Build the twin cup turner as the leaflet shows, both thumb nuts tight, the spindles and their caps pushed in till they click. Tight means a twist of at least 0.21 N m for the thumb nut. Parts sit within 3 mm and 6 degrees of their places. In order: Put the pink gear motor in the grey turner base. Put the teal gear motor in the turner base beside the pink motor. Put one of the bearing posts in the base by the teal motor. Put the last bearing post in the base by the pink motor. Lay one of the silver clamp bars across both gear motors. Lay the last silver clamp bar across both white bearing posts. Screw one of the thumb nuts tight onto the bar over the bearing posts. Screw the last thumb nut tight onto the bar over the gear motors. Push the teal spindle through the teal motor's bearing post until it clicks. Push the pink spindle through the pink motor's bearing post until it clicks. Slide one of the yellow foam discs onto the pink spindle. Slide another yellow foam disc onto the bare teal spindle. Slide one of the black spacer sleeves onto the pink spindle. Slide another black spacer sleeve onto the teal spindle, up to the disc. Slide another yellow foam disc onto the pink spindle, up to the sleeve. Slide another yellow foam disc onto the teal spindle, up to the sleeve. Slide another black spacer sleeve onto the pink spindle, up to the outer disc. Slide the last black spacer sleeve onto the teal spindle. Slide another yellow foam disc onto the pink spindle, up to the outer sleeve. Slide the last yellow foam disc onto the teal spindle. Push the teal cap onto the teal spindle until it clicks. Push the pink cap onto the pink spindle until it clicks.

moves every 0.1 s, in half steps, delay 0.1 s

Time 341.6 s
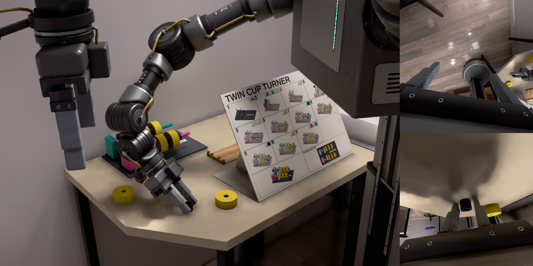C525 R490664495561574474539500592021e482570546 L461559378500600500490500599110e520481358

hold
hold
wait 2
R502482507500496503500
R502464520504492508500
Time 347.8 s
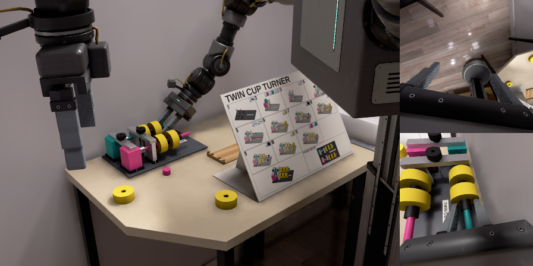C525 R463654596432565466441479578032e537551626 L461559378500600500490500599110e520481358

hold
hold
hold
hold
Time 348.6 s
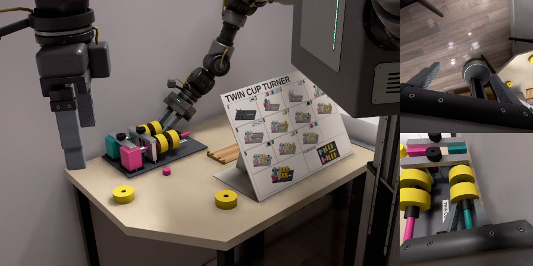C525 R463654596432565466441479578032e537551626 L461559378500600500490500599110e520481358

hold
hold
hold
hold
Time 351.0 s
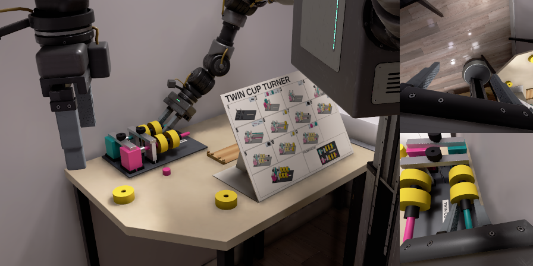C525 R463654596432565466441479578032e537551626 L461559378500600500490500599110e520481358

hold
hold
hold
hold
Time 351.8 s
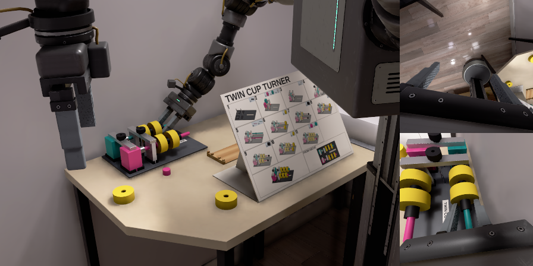C525 R463654596432565466441479578032e537551626 L461559378500600500490500599110e520481358

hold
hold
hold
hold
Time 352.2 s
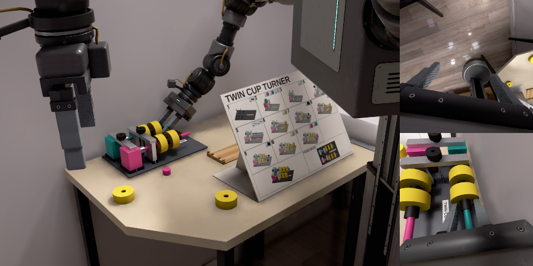C525 R463654596432565466441479578032e537551626 L461559378500600500490500599110e520481358

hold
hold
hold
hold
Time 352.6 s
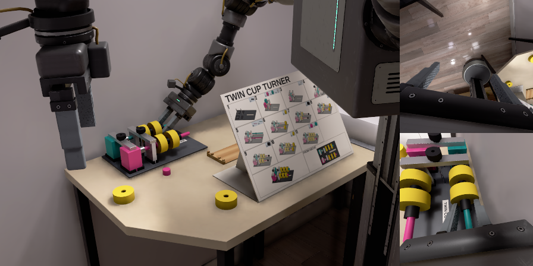C525 R463654596432565466441479578032e537551626 L461559378500600500490500599110e520481358

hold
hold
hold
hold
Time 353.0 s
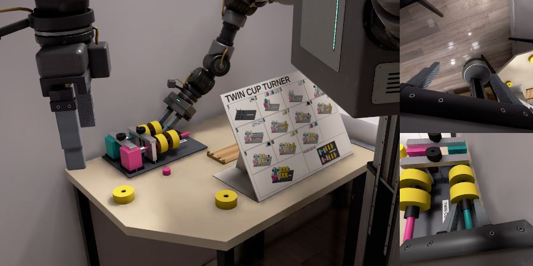C525 R463654596432565466441479578032e537551626 L461559378500600500490500599110e520481358

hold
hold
R506478499500500500540
R509456495500500500540
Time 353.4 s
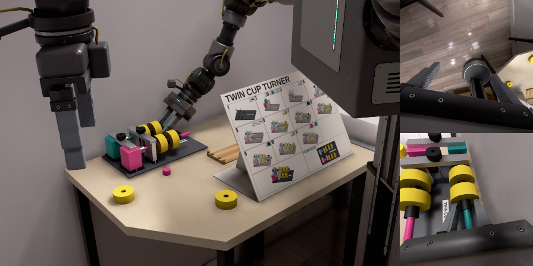C525 R463652596432565466441479578032e538550626 L461559378500600500490500599110e520481358

R503430474500496497540
R488418447498494496536
R473422415495492493500
R464442393496490492500
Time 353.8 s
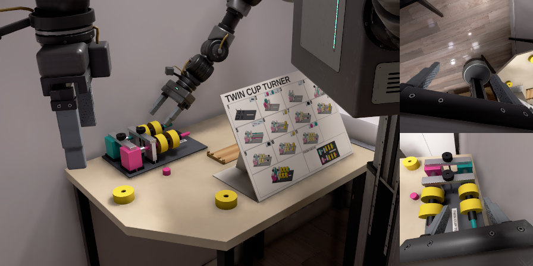C525 R462638587435566463438482577079e543542629 L462559378500600500490500599110e520481358

R459464377496488492500
R460480370496488492500
R465494366495490493500
R468504368495490493500
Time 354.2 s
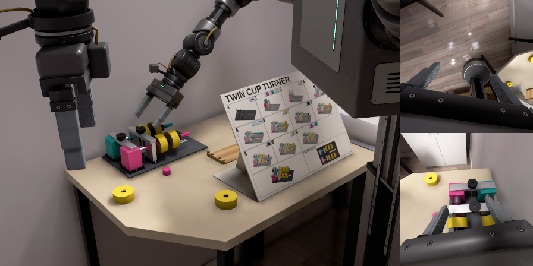C525 R454633561441568456432487572079e531545624 L461559378500600500490500599110e520481358

R471516368496490492500
R470524370496490492500
R472536371496490492500e407540427
R472546377496490492500e412542421
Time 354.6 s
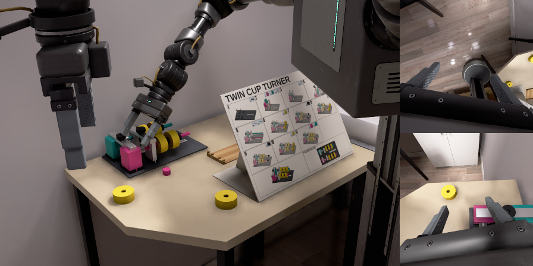C525 R448638535448570450426493567079e513553613 L461559378500600500490500599110e520481358

R474558381495490493500e421548416
R480568396495490493500
R486566420497492495500
R491558450498496496500
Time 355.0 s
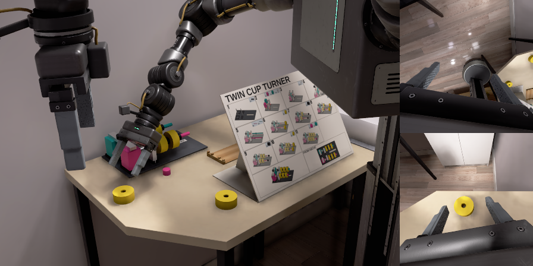C525 R443650513456571445422499562079e499563596 L461559378500600500490500599110e520481358

R496534479
hold
hold
hold
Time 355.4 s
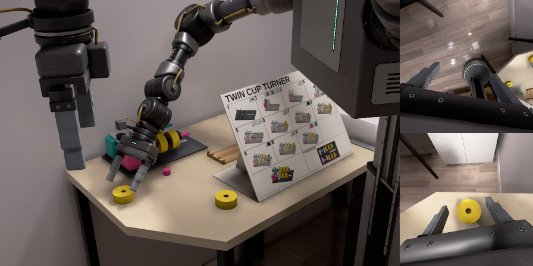C525 R443655511456571444421500562079e498566592 L461559378500600500490500599110e520481358

hold
R500512500500498500500
R500526500
R502536501
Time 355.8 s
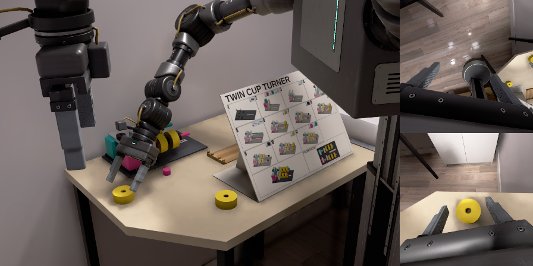C525 R443657511457571444421500561079e498568591 L461559378500600500490500599110e520481358

R500536503
R500532500
R500526500
hold
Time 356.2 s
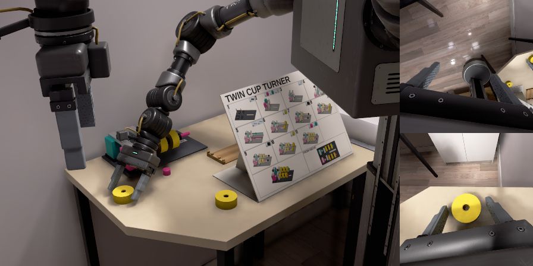C525 R443663511457571444421500561079e499572589 L461559378500600500490500599110e520481358

R502504501
hold
hold
hold
R500500500500500500468
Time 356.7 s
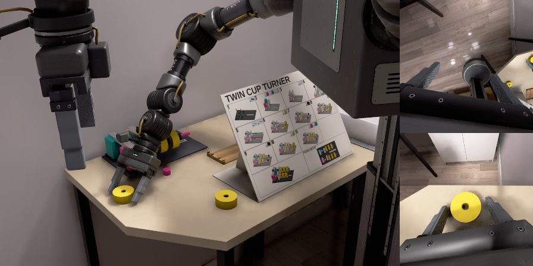C525 R443664511457571444421500561079e499572589 L461559378500600500490500599110e520481358

hold
hold
hold
hold
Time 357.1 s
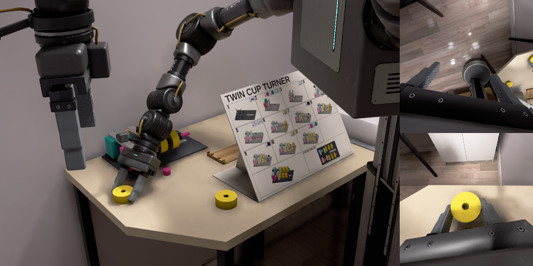C525 R443664511457571444421500561053e499572589 L461559378500600500490500599110e520481358

hold
hold
hold
R503484502498504499496
R509468505495508493500
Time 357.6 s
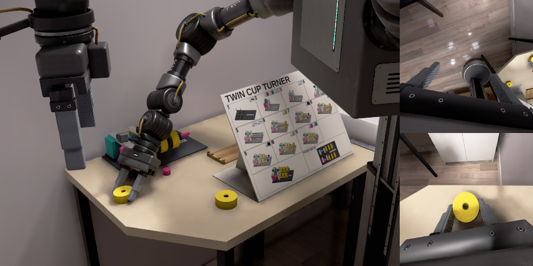C525 R443664511457571444421500561049e499572589 L461559378500600500490500599110e520481358

R526456515486524482500
R546458526476538469506
R560462540468550463506e546480564
R564468548464556459506
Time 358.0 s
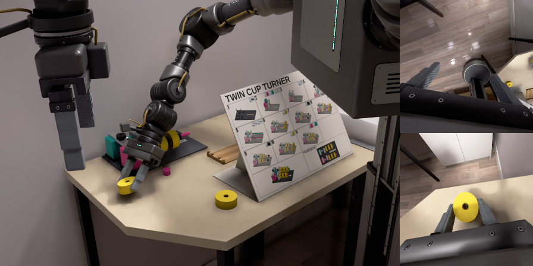C525 R449656515456571445436519574046e505568599 L461559378500600500490500599110e520481358

R563474552463558456506
R559478554465558457506
R561480555465558457506
R561480558464558459506
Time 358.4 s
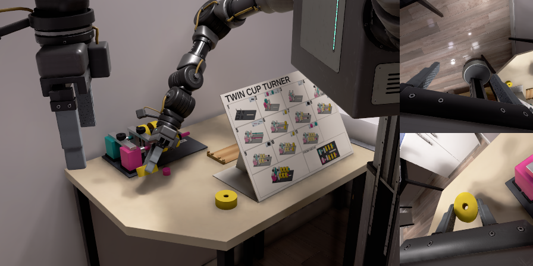C525 R462651525455570445480552583043e518564612 L461559378500600500490500599110e520481358

R560482560464558459506
R559484564464558459506
R559484564462560458506
R556486564462560458500
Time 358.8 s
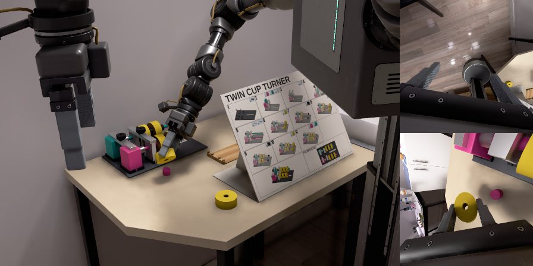C525 R474647538453570446529570565042e531559621 L461559378500600500490500599110e520481358

R555488566462560460506
R553490569464560462500
R553490569464560462506
R550492572462560460500
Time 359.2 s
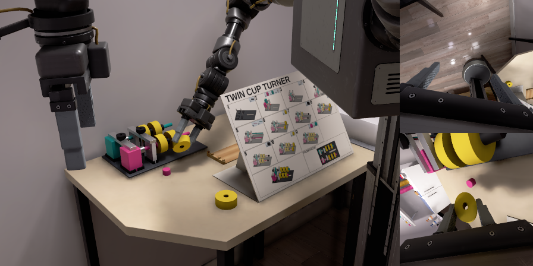C525 R485645551450570449569568526040e543551628 L461559378500600500490500599110e520481358

R549496577461560462506
R544500577462560465500
R538504581460562464500
R531508580462562465506
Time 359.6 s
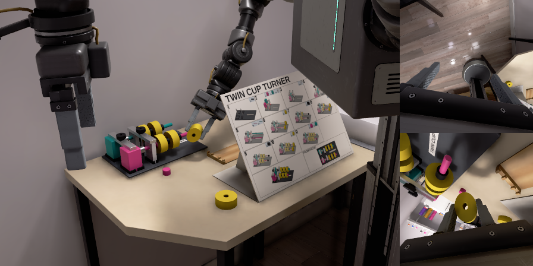C525 R495644567447570452585547476040e552543631 L462559378500600500490500599110e520481358

R517518582462560465500
R501526577463560466500
R482534562465554470500
R469536542471546475500
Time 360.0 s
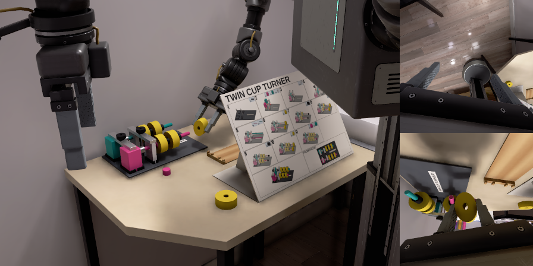C525 R497648583445571456573515433040e554542632 L462559378500600500490500599110e520481358

R470530519481530485500
R478518503492514494500
R489508494
hold
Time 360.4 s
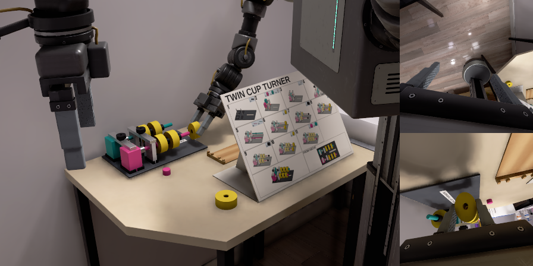C525 R492653586443570457561500420039e551546631 L461559378500600500490500599110e520481358

hold
R500498500
hold
R497500498
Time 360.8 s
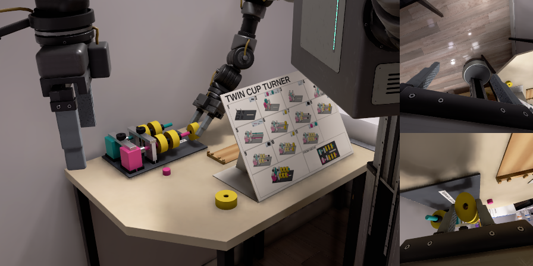C525 R491653586443571457561501420039e551546631 L461559378500600500490500599110e520481358

R494500495
R491500493498502499500
R489498491
R489500491
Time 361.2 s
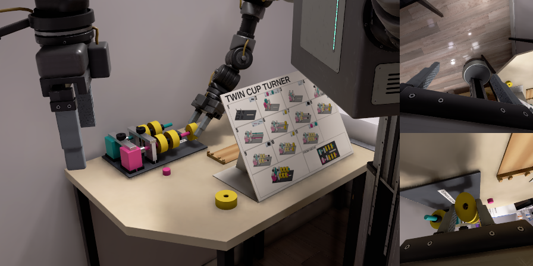C525 R490653585444571457560499420039e551547630 L461559378500600500490500599110e520481358

R489498491
R486498489499500502506
R481498488
R481498488499498502500 L498502496
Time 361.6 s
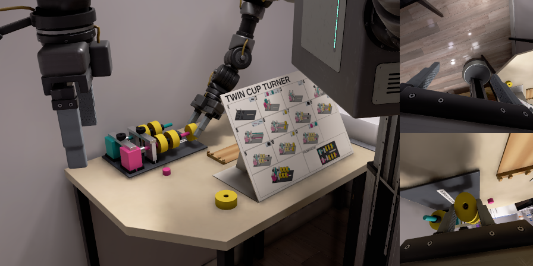C525 R490653585444571458560499420043e551547630 L462559379500600500490500599110e520481358

R481498488500498503506
R484498488500500503506
R484498488498500503506
R488500493499500502506
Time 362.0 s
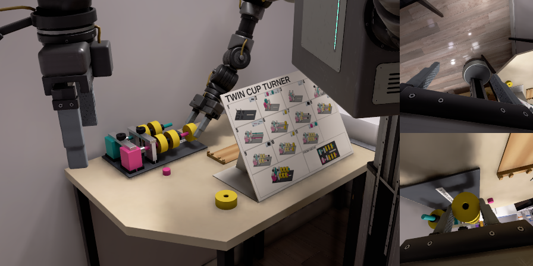C525 R488653583444571457560500420052e550547630 L462559378500600500490500599110e520481357

R497500500500500500506
R503498502500500500506 L500498503
L502498504
R503500502500500500506
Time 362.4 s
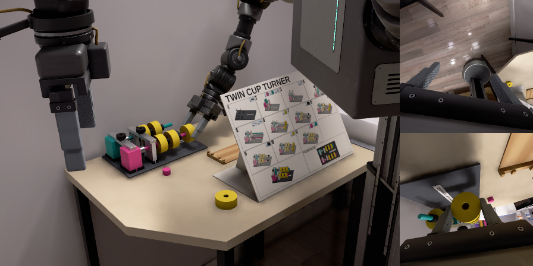C525 R487653583444571457561499421055e549547630 L462559378500600500489500599110e520481358

hold
hold
hold
hold
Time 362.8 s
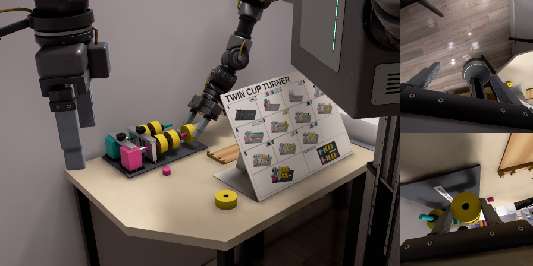C525 R487653583444571457561500420056e550547630 L461559378500600500490500599110e520481358

R502500501500500500506
hold
hold
hold
R487498490e485502496
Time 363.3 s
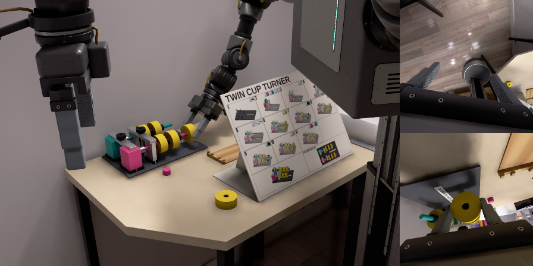C525 R488653583444571457561500420056e550547630 L461559378500600500490500599110e520481358

R476498481e481504495
R473498479
R480500484
R489498491
